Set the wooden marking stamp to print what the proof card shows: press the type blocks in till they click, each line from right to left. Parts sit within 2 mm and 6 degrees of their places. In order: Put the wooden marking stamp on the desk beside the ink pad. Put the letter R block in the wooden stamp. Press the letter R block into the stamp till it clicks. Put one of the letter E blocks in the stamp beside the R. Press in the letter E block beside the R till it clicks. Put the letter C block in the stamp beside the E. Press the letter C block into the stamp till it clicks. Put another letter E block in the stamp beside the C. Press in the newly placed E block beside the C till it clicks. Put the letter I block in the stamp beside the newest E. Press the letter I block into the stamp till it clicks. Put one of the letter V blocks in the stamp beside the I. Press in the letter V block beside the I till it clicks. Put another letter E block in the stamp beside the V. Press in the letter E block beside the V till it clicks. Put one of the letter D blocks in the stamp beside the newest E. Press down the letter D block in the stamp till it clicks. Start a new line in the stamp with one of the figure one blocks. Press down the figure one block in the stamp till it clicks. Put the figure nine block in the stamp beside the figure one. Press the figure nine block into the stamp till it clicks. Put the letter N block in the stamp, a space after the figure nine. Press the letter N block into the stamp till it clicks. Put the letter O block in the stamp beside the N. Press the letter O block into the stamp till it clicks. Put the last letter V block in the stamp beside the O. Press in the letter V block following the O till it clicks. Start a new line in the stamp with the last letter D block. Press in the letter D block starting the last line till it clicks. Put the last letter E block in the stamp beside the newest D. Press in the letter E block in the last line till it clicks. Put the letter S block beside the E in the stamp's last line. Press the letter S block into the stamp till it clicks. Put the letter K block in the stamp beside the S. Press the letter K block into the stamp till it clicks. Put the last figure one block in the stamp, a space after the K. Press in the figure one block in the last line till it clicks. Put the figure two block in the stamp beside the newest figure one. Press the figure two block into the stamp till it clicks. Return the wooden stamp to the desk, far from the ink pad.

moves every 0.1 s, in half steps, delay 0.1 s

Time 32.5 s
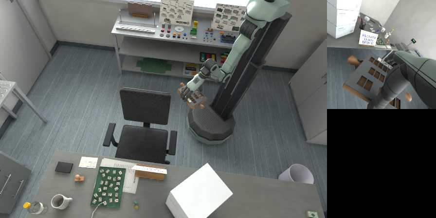C557 R567791481500600500415500447115t520480644i527633645m505631648r484632643e640796538

B462503432
B463503434
R500494500502502501500 B464503436
Rt497522504m501485502 B465503437
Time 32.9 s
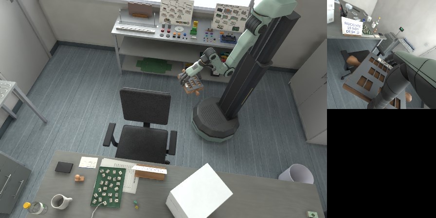C557 R568791514500600500406500467115t519480644i527633645m505631648r484632643e651796553

B465503439
B466503441
B468502445
R501494498 B470502447
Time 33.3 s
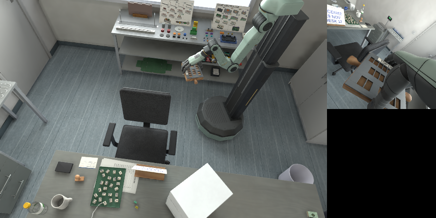C557 R573791539500600500401500484115t520480644i527633645m505631648r484632643e660796562

B471502449
B473502452
B475502457
B476502460
